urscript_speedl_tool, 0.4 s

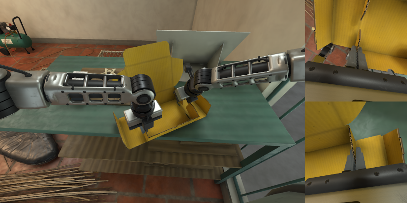R 128 469 432, -19 89 42, 91 0 41, 2. L -31 441 252, -2 100 3, 91 0 42, 2. Base. Head -12 49. Camera 1329, 0 75 66, 100 0 0

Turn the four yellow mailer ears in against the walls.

speedl(in_tool([-0.022, 0.000, 0.008, 0.00, 0.42, -0.01]), a=5) # right
rq_move(255) # right
speedl(in_tool([0.037, 0.001, 0.021, -0.01, -0.62, 0.00]), a=5) # left
rq_move(252) # left
set_base([0.000, 0.000, 0.000])
set_head([0.00, 0.00])
